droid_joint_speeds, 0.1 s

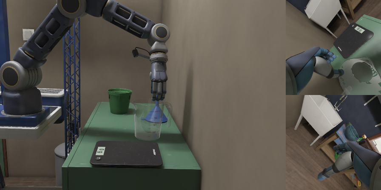R joints -16 9 20 108 -40 38 61, 631 97 272, 0 0 -100, 100 0 0, 81, tips 13 -10 103, 18 89 104, 3 90 105, -11 90 102. L joints 72 35 -16 81 34 66 -95, 327 660 189, -26 -3 -97, -96 -8 26, 42, tips 13 -13 104, 18 -67 106, 3 -67 105, -10 -67 102. Torso joints 481. Camera 1158 568 363, -98 6 -21, 5 100 5

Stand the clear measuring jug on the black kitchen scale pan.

[0.00, 0.00, 0.00, 0.00, 0.00, 0.00, 0.00, 0.00, 0.000, 0.000, 0.000, 0.000, 0.000, 0.000, 0.000, 0.000, 0.000, 0.000, 0.000, 0.000, 0.02, 0.02, 0.01, 0.07, 0.02, -0.08, -0.06, 0.56, 0.000, -0.047, -0.001, 0.001, 0.046, 0.003, 0.000, 0.040, 0.000, 0.000, 0.046, 0.000, 0.000]
